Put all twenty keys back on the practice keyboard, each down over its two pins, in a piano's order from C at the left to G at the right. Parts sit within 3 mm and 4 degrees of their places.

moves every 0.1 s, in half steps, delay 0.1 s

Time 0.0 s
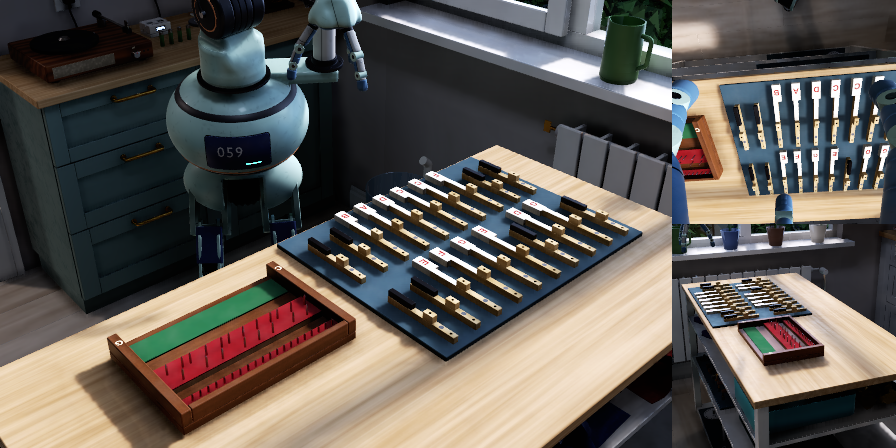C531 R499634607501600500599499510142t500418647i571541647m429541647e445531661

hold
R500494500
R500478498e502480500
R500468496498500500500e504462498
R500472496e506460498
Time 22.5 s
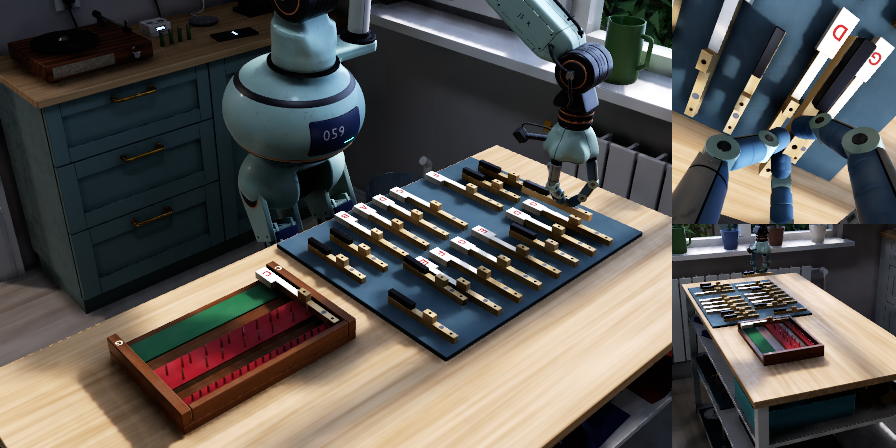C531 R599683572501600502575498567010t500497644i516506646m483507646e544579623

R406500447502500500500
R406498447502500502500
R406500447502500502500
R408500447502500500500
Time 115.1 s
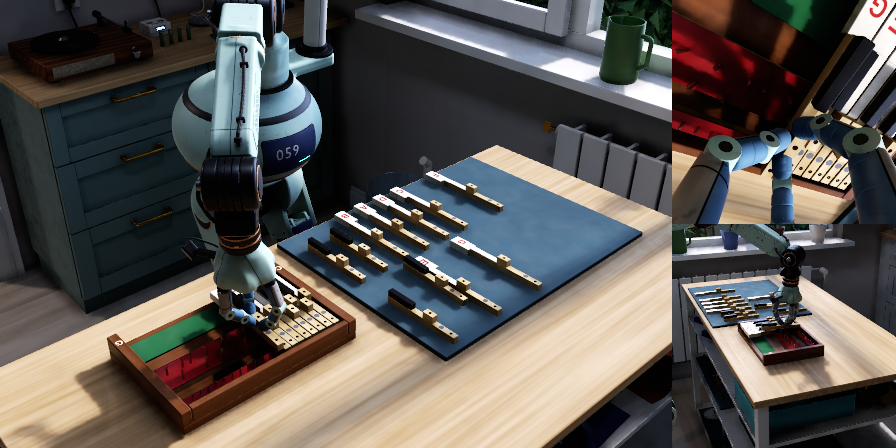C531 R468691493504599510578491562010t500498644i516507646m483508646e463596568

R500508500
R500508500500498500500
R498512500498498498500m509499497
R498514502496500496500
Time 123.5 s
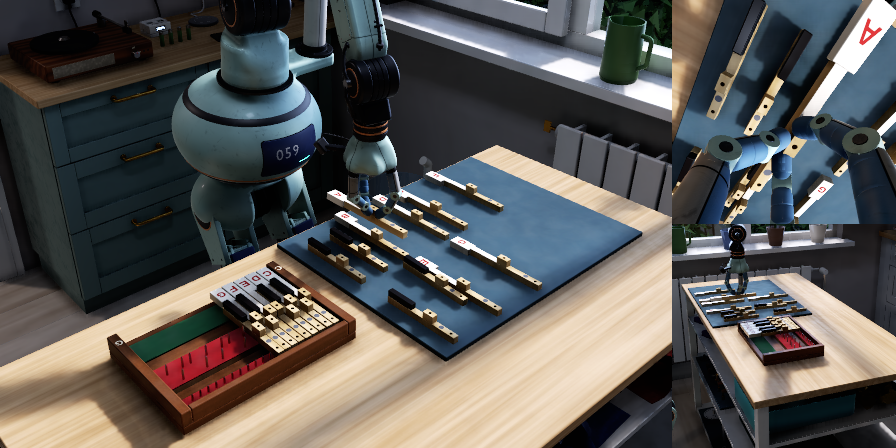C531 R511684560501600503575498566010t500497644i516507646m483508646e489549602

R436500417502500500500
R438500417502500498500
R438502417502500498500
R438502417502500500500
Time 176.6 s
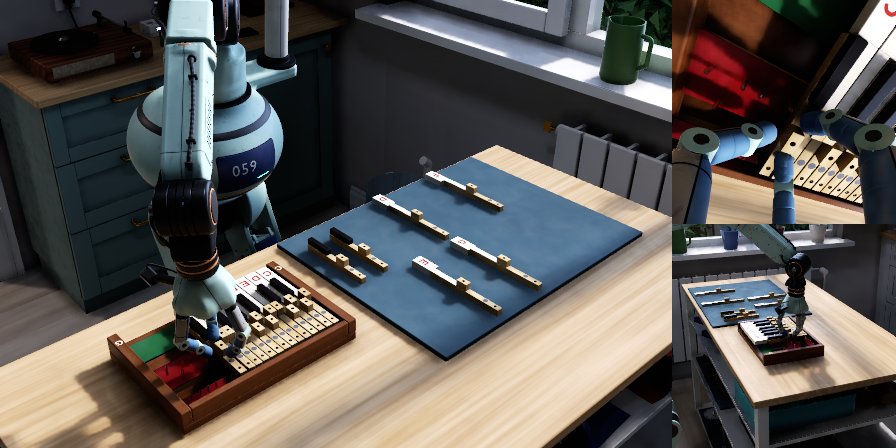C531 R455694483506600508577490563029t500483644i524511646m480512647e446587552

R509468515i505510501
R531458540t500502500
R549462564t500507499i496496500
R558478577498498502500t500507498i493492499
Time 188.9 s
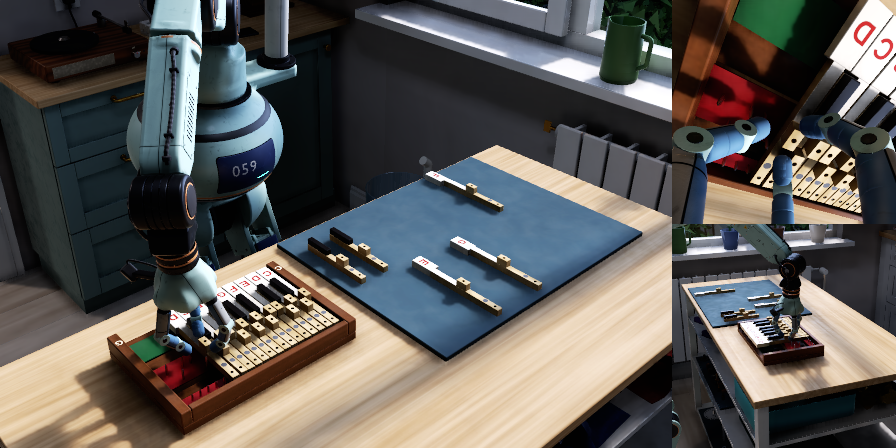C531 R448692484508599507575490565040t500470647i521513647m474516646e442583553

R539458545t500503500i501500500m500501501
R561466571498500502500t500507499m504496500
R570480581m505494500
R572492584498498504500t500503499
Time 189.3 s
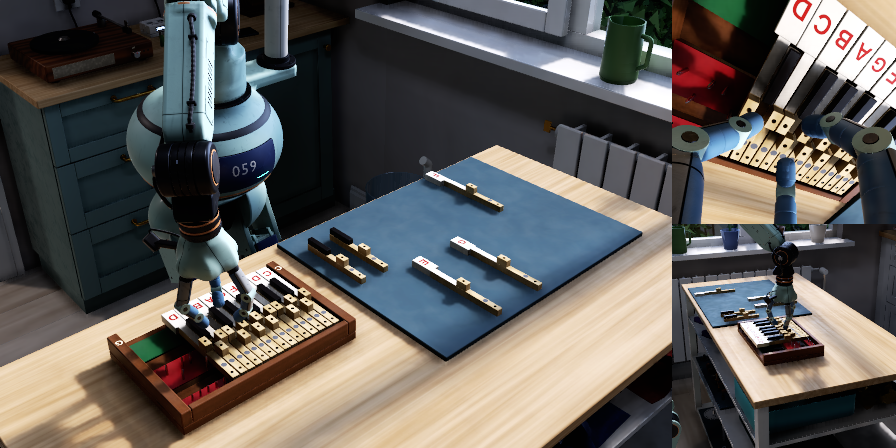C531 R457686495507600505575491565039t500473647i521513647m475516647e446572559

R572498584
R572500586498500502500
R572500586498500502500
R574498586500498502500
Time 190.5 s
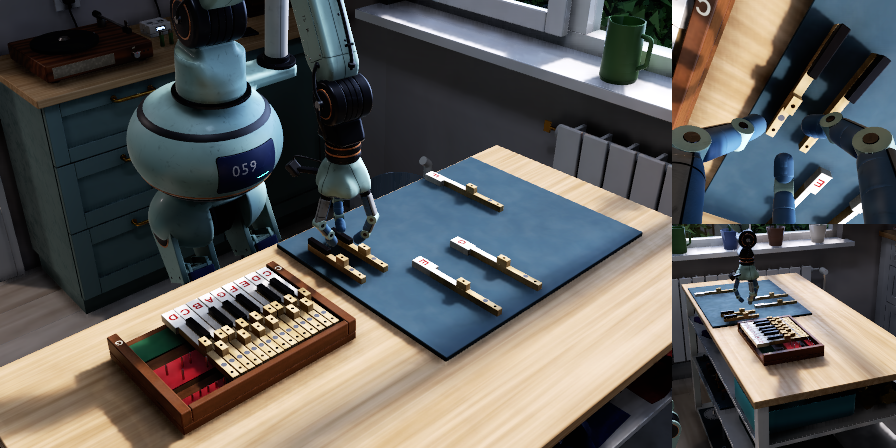C531 R506688552500600500574500567034t500475646i521513647m478513647e478552588

R530536534
R511528513
R502512502
hold
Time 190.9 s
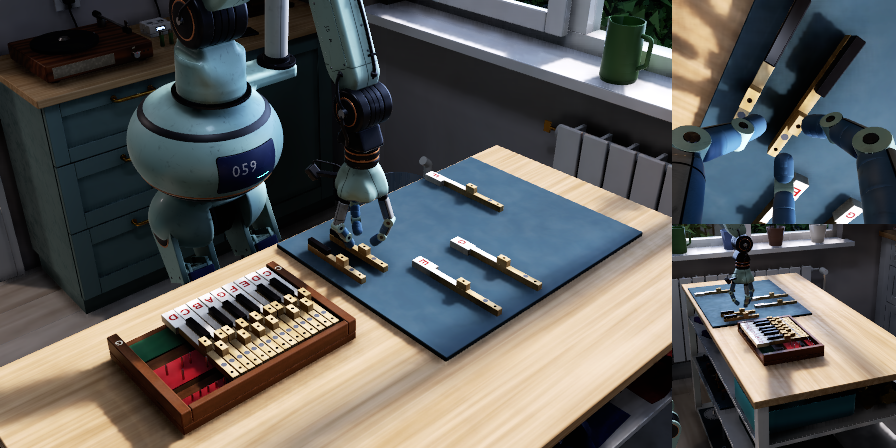C531 R510693557500600500574500567034t500475646i521513647m478513647e483555588

hold
R500500500
R500504500
R500508502
R498514502
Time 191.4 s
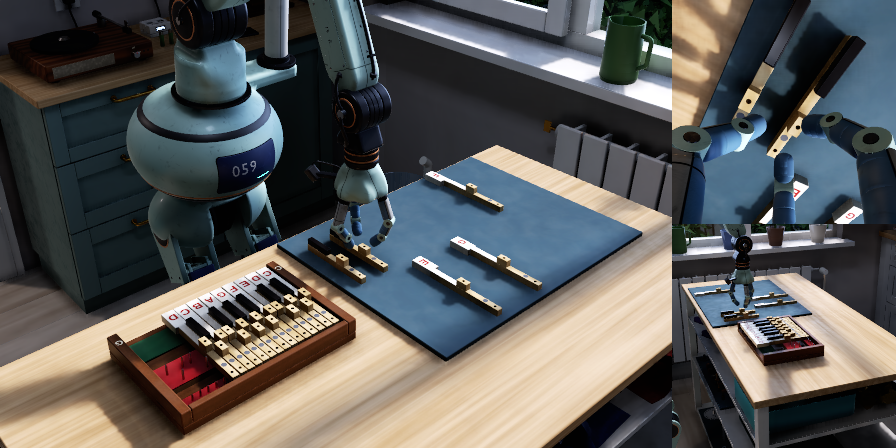C531 R510694557500600500574500567034t500475646i521513647m478513647e483555587

R498520504
R498524504t500505500i496497500m505497500
R498524502
R500518500i496497500m505497500
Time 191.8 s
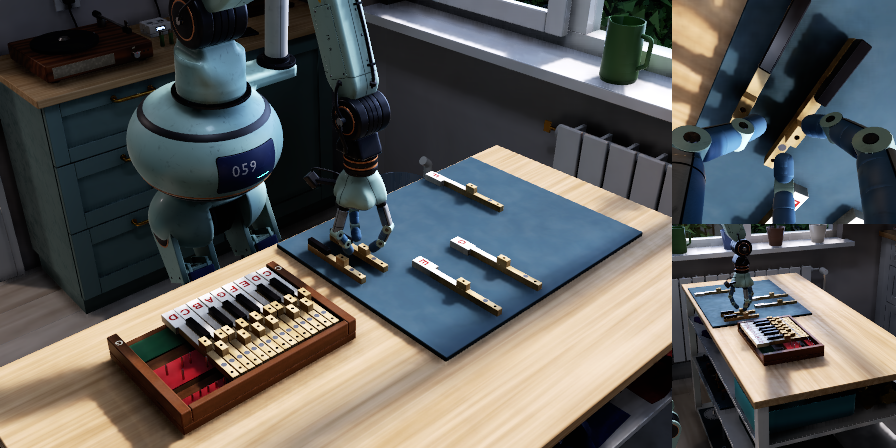C531 R510698558500600500574500567033t500475646i521513647m479512647e484558586

R500512500t500505500i495497500m505497500
Rt500505500i499500499m501500499
Ri500500499m501500499
Rt500505500i500501499
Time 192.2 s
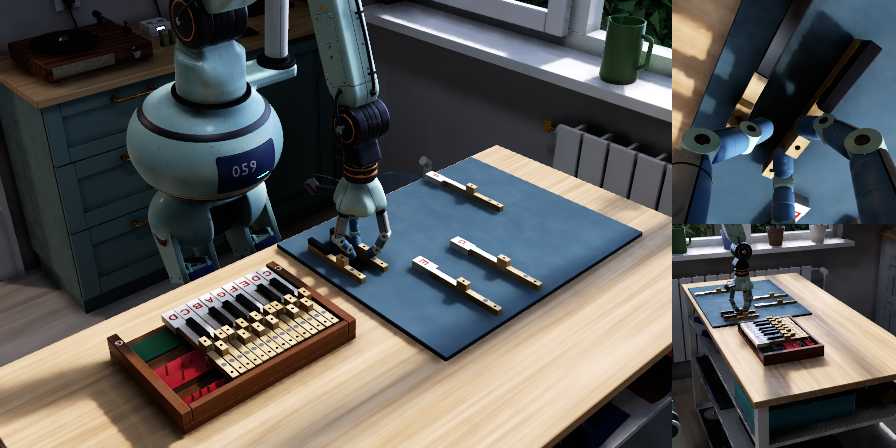C531 R510700557500600500574500567022t500483646i518510647m482509647e485559585

Rt500505500
Rt500505500
Rt500505500
Rt500505500
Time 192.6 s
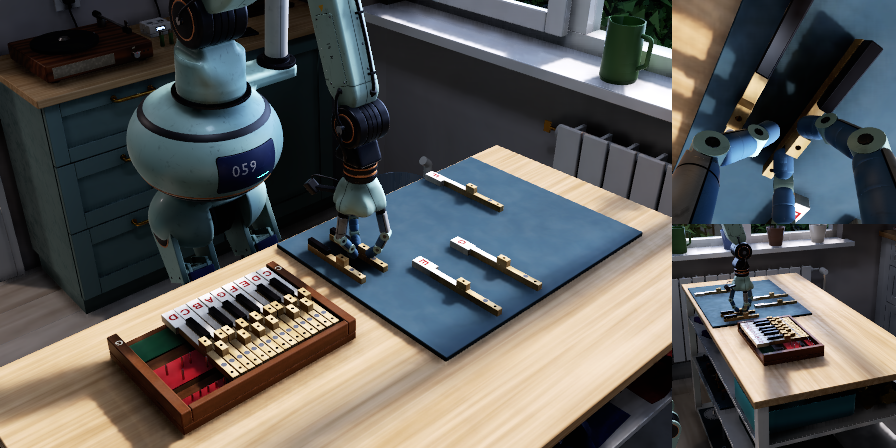C531 R510700557500600500574500567019t500488647i519510647m482510647e485559585

Rt500505500
Rt500505500
Rt500501499i497499499m504499499
Rt500503497i493496497m508496497
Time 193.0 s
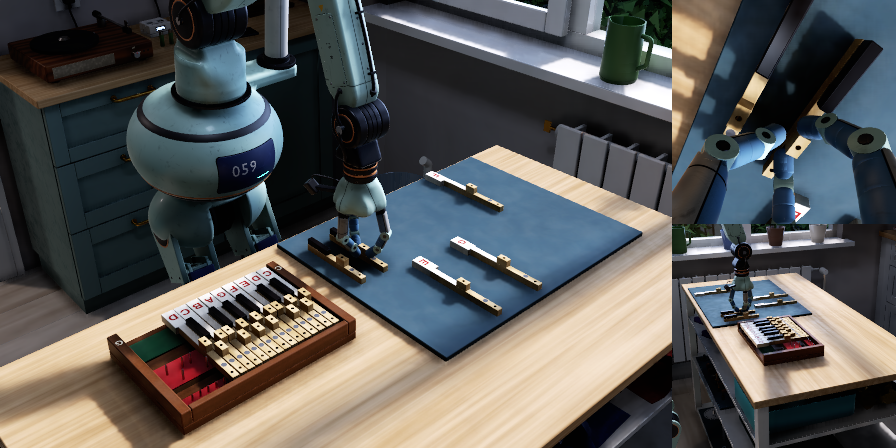C531 R510700557500600500574500567015t500494647i519510647m482510647e485559585

Rt500503497i491496496m509495496
Rt500504498i491496496m509496496
hold
hold
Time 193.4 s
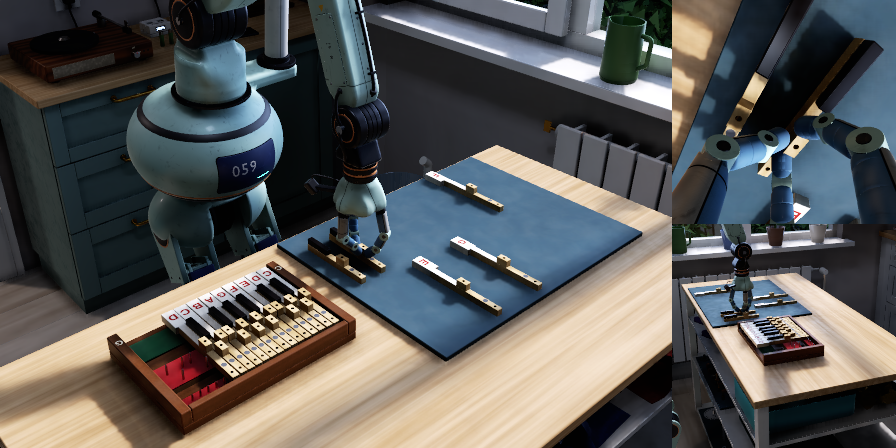C531 R510700557500600500574500567010t500497644i518508646m484506646e485559585

hold
Rm508498497
hold
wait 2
R500496500
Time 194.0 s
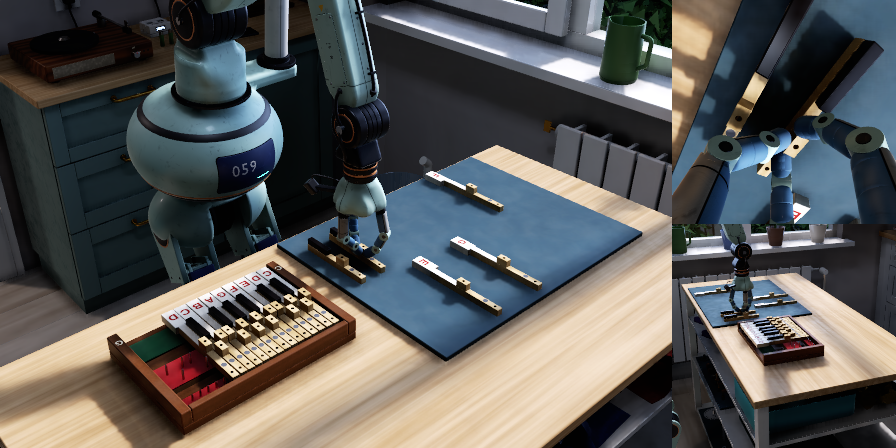C531 R510700557500600500574500567010t500498644i518508646m484506646e485559585

R500484500
R500470500
R493448489
R482428475
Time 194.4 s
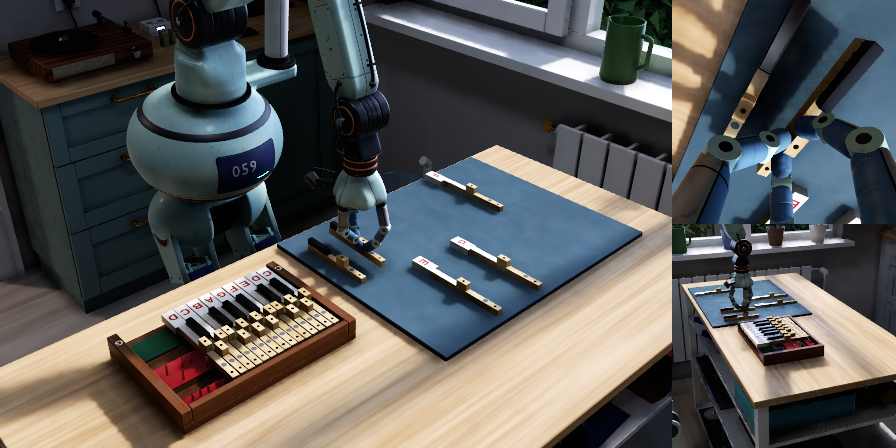C531 R509694557500600500574500567010t500498644i518508646m484506646e482555587

R464436451
R447460428502502498500m508499497
R438482415504502498500
R436494413504500500500
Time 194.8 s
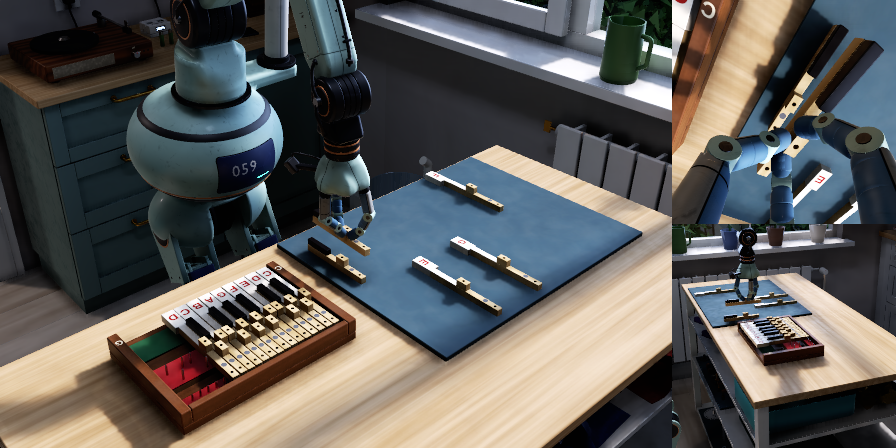C531 R499684543501600502575498566010t500498644i518508646m484506646e472551585

R438498415504500500500
R436500413504500500500
R434500413
R436502415502500500500
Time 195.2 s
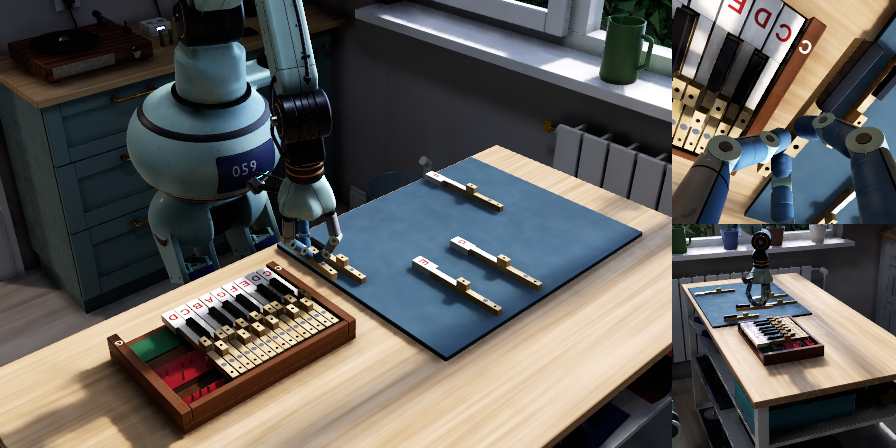C531 R485684524502600505575496566010t500498644i518508646m484506646e464556575

R438500415502500500500
R436500415502500500500
R436500415502502500500
R436502415504502500500
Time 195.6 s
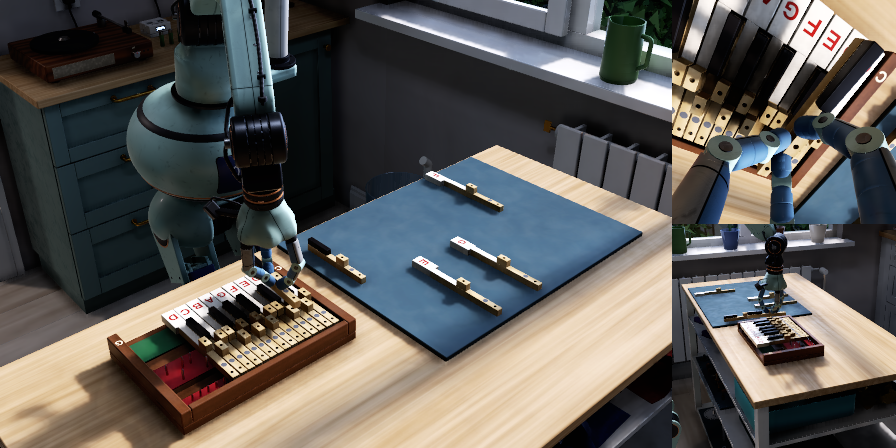C531 R471683505502600507575494566010t500498644i518508646m484506646e456565565

R436502413504500498500
R436502413502500498500i492498497
R436504415502500500500
R442508421502500500500
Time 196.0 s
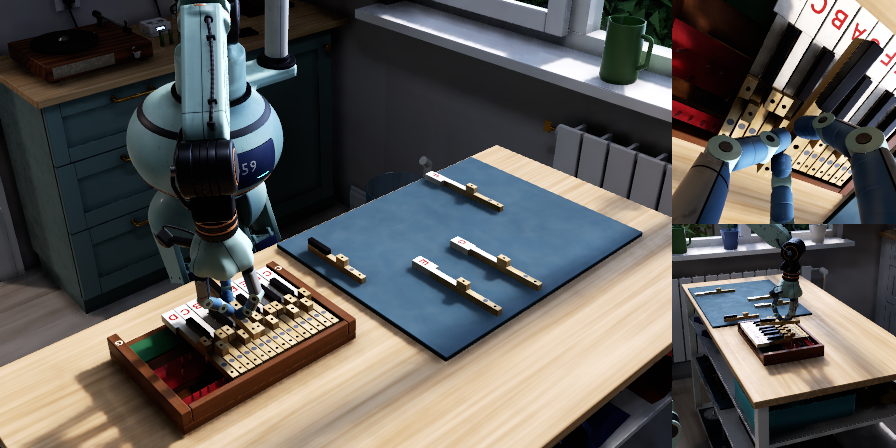C531 R457684487503599511575491565010t500498644i518508646m484506646e448579555

R456512439
R475514464
R487510483
R496506494
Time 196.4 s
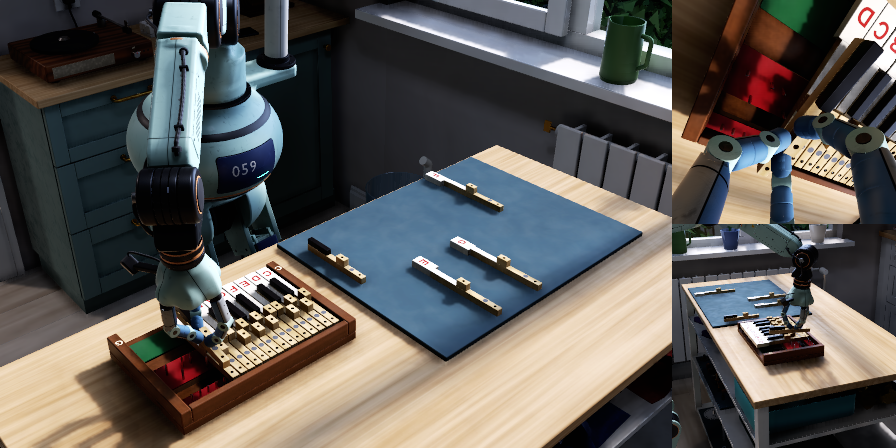C531 R450686478503599511575490565010t500498644i518508646m484506646e444591551

hold
hold
hold
R502506498500496498500
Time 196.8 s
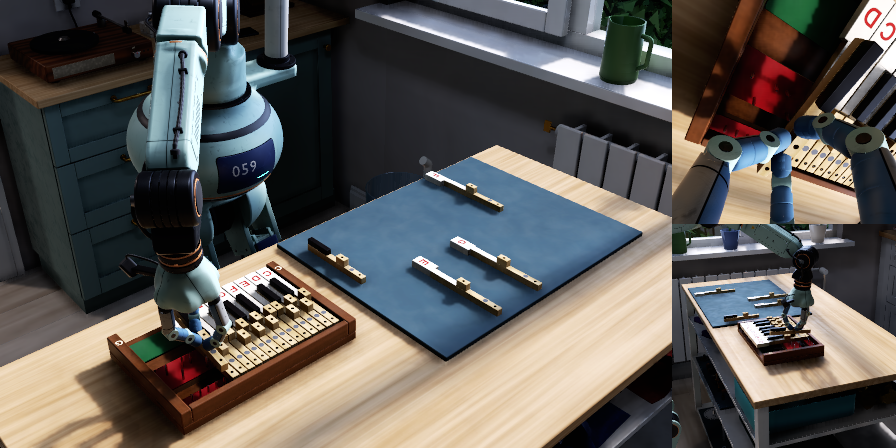C531 R450687477503599511575490565010t500498644i518508646m484506646e444591551

R502512498502490496500
R500514498
R498514498
R500514500
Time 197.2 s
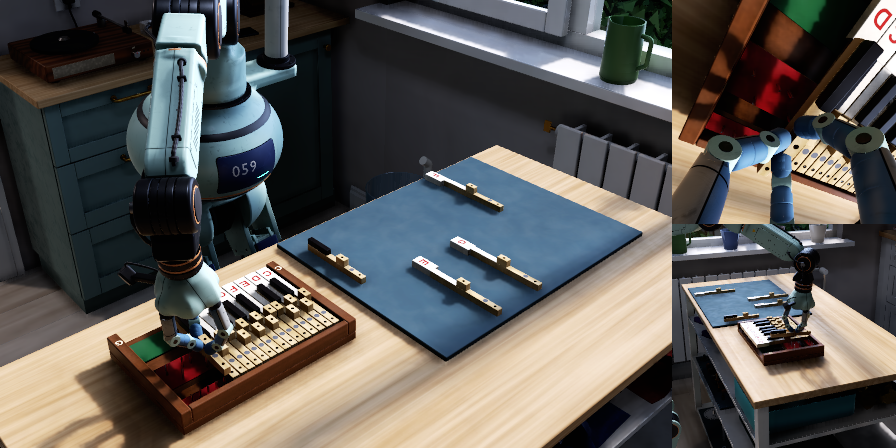C531 R450690477504599512572488569010t500498644i518508646m484506646e443595550

R500512500
R500510500
R500508500
R500506500500498500500
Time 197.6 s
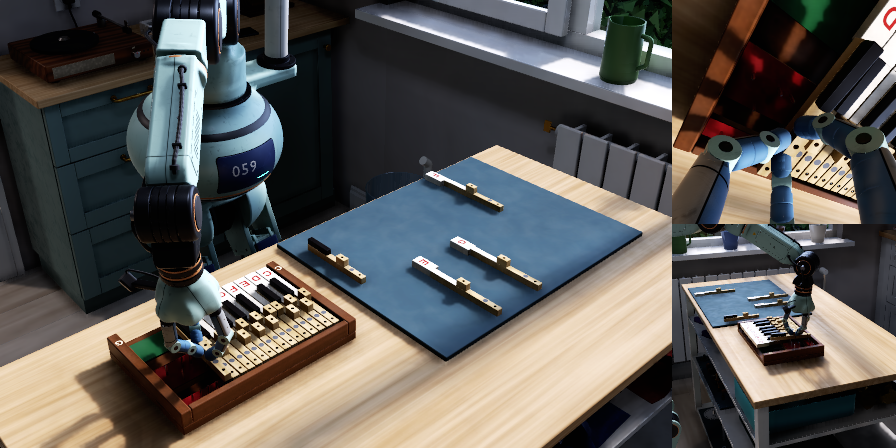C531 R450692477504599512572489569010t500498644i518508646m484506646e443596549

R500508500
R498512500496498498500
R498514502494500496500m509500497
R498512504494502496500
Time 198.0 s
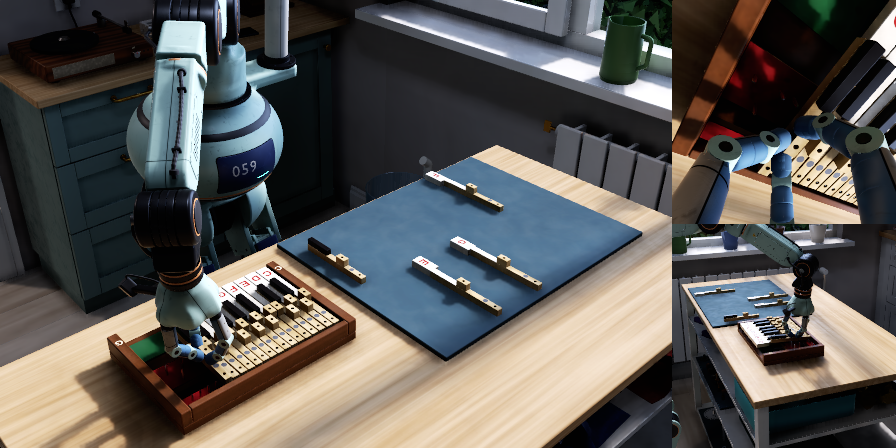C531 R449694477505599511571489570010t500498644i518508646m484506646e443596549

R500508504494502496500
R500502502496502496500m508499497
hold
hold
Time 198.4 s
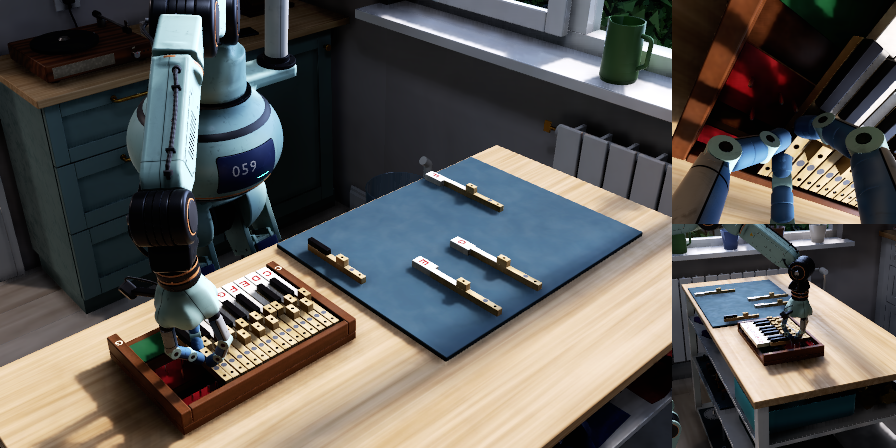C531 R449695478508599507572489569010t500498644i518508646m484507646e442593550

hold
Ri496499499m504499499
Ri499500500m501500500
Rt500498500i502501500m498501500
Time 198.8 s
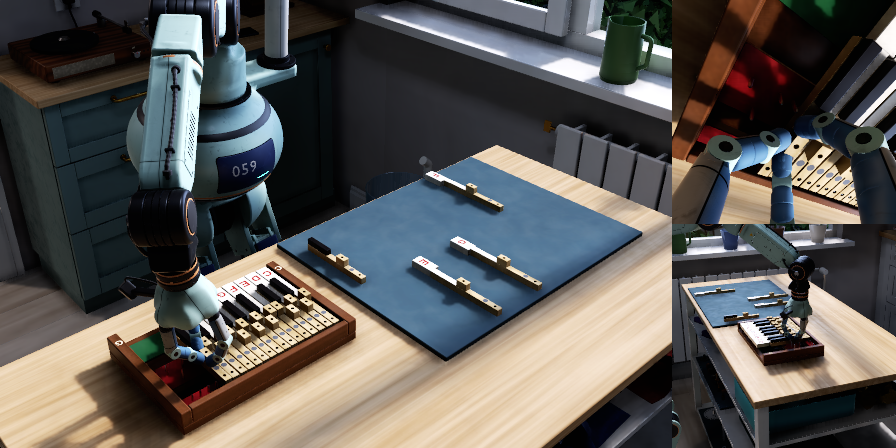C531 R449695478508599508572489569010t500498644i518508646m484507646e442593550

Rt500495500i504502500m497502500
Rt500484502i508505500m493505500
Rt500483502i507506500m493506500
Rt500486502i502504500m497504500
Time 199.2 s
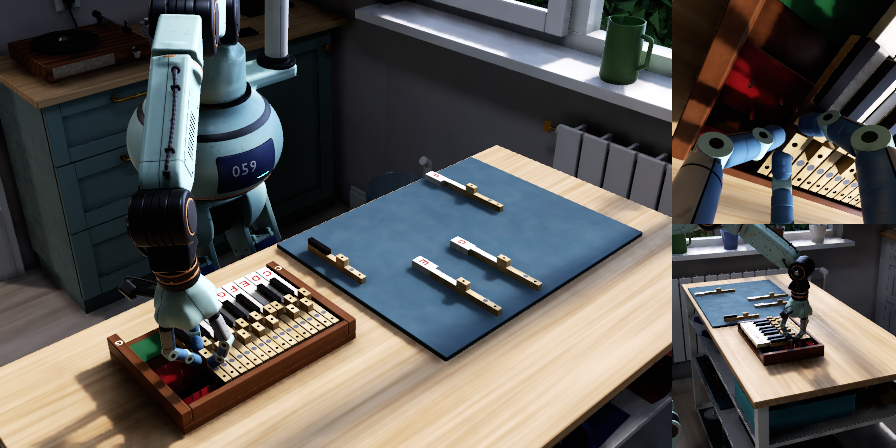C531 R449695478508599508572489569024t500488645i523511646m479510646e442593550

R500502500t500493501m502501500
R500500500t500497501i499502501
R500496500t500498500i499503501
R500486498t500497500i501504501m499500500
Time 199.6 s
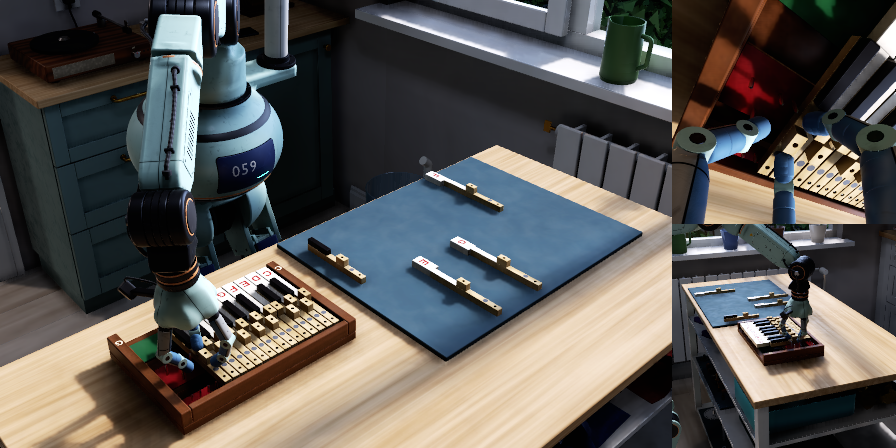C531 R449695477508599508572489569032t500478646i524512646m480512646e442593550

R500474500t500497500i502504501
R517462509
R548456524i501501500
R575464538500500502500i498498499
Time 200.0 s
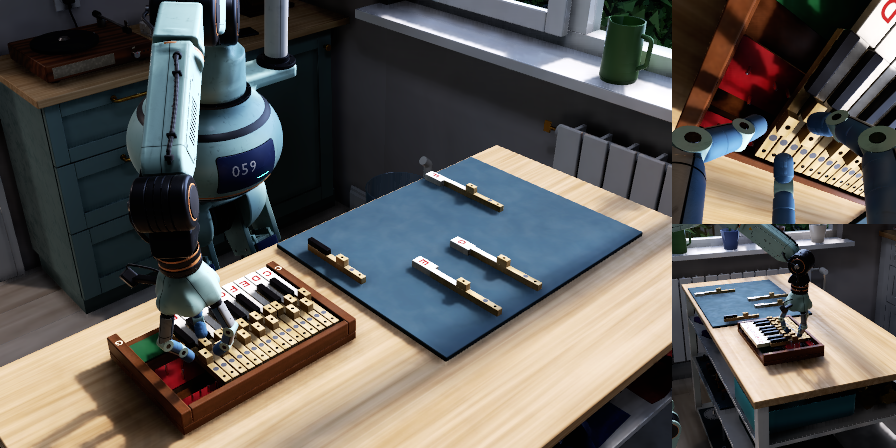C531 R454688480508599507572489569037t500475646i526516647m478512646e445586552

R591480547498500504500i496497499
R597492549
R596498551498502502500
R596500551498502502500
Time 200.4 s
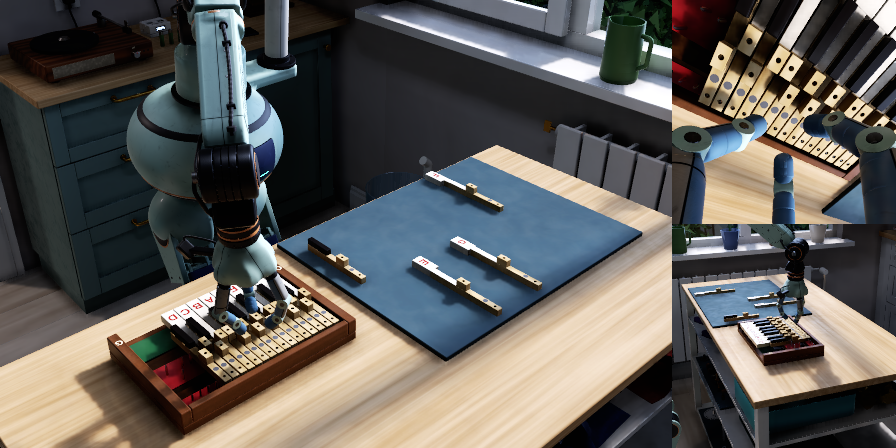C531 R474685490506600505572492568034t500475646i522513646m478512646e456576558

R597498549
R595500549500500502500
R597500549498500502500
R597500549498502502500
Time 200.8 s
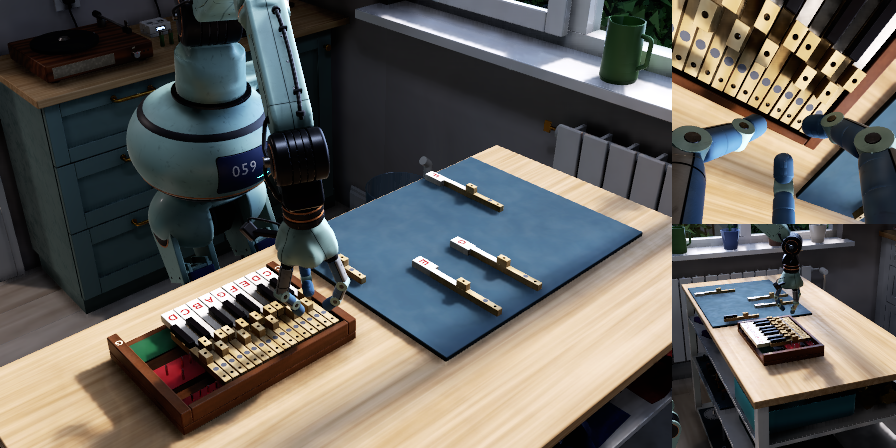C531 R495685501504600504573494568034t500475646i522513646m478512646e468572564

R597500549498502502500
R595500549
R596500551500500502500
R597500549498500502500
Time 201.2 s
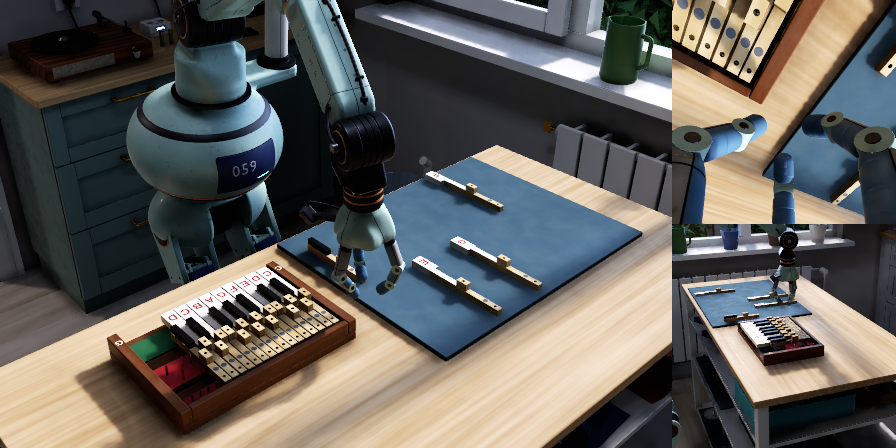C531 R517685512503600503574496568034t500475646i522513646m478512646e479572571

R597500549498502502500
R597500549498502502500
R595504549498500502500
R595514549498500502500
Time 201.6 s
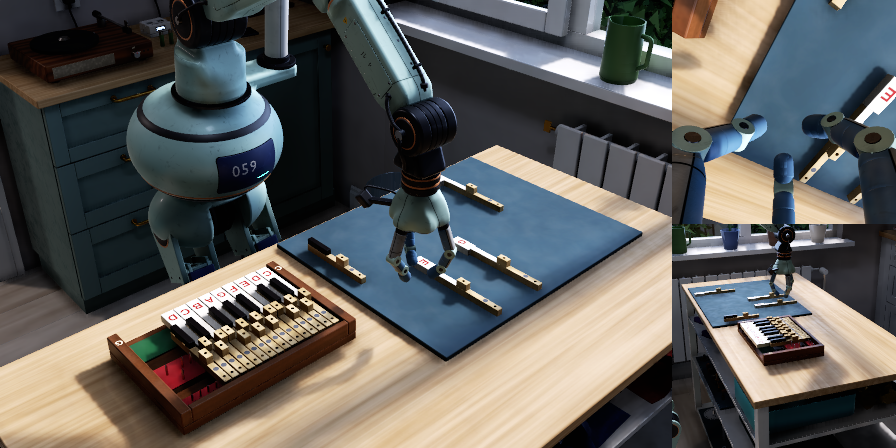C531 R538685523501600501574499567034t500475646i522513646m478512646e490575577

R589526547
R566534535
R535536517
R514528505
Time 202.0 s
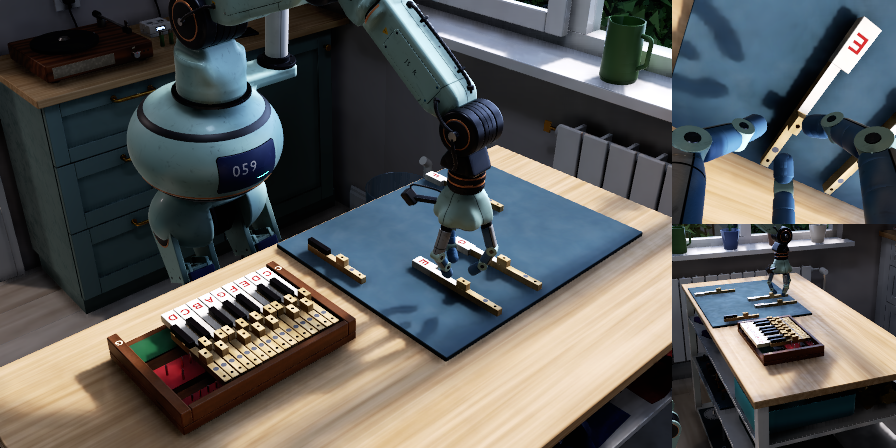C531 R552692530500600500574500567034t500475646i522513646m478512646e499583580

R502514500
R500502500
hold
hold
